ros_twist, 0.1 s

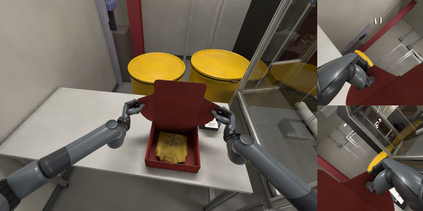R 622 -205 258, 70 71 -6, 72 -70 3, 1, tips 17 41 121, 24 58 124, 6 59 124, -14 59 122. L 626 153 255, 66 -75 -6, -75 -66 -1, 0, tips 18 -41 122, 24 -57 124, 6 -58 124, -14 -59 122. Base. Head 7 46. Camera 131 10 768, 69 8 -72, 12 -99 0

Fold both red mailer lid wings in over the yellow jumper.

right_twist: {linear: {x: -0.023, y: 0.015, z: -0.003}, angular: {x: -0.03, y: 0.07, z: -0.09}}
right_gripper: {position: 0.000}
right_thumb: {thumb_x: 0.000, thumb_y: 0.000, thumb_z: 0.000}
right_index: {index_x: 0.000, index_y: 0.000, index_z: 0.000}
right_middle: {middle_x: 0.000, middle_y: 0.000, middle_z: 0.000}
right_ring: {ring_x: 0.000, ring_y: 0.000, ring_z: 0.000}
left_twist: {linear: {x: -0.023, y: -0.018, z: -0.001}, angular: {x: 0.02, y: 0.02, z: 0.13}}
left_gripper: {position: 0.000}
left_thumb: {thumb_x: 0.000, thumb_y: 0.000, thumb_z: 0.000}
left_index: {index_x: 0.000, index_y: 0.000, index_z: 0.000}
left_middle: {middle_x: 0.000, middle_y: 0.000, middle_z: 0.000}
left_ring: {ring_x: 0.000, ring_y: 0.000, ring_z: 0.000}
cmd_vel: {linear: {x: 0.000, y: 0.000}, angular: {z: 0.00}}
head: {pan: 0.00, tilt: 0.00}
